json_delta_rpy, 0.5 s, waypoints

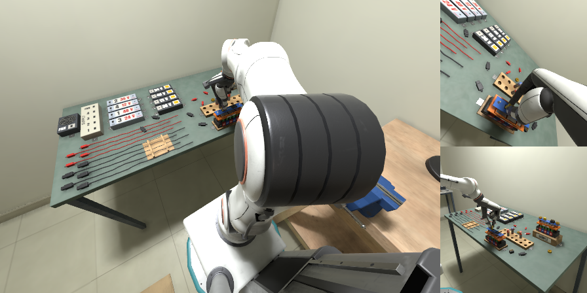R 500 -217 127, -9 -14 -99, 99 -10 -7, 0, tips 21 54 176, 23 78 178, 9 64 89, -15 60 80, -31 60 72. Base. Camera 3 116 589, 50 -32 -80, -54 -84 0

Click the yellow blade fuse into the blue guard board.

{"arm": {"position": {"x": 3.1, "y": -3.3, "z": -7.7}, "rotation": {"roll": 0.0, "pitch": -0.2, "yaw": 0.1}, "thumb": {"thumb_x": 4.0, "thumb_y": 19.0, "thumb_z": -7.0}, "index": {"index_x": 3.0, "index_y": -18.4, "index_z": -7.2}, "middle": {"middle_x": 0.0, "middle_y": -0.1, "middle_z": -0.3}, "ring": {"ring_x": 0.0, "ring_y": 1.0, "ring_z": -1.0}, "little": {"little_x": 0.6, "little_y": 0.0, "little_z": -0.2}}, "base": {"forward": 0.4, "left": 0.0, "turn_left": 0.0}}
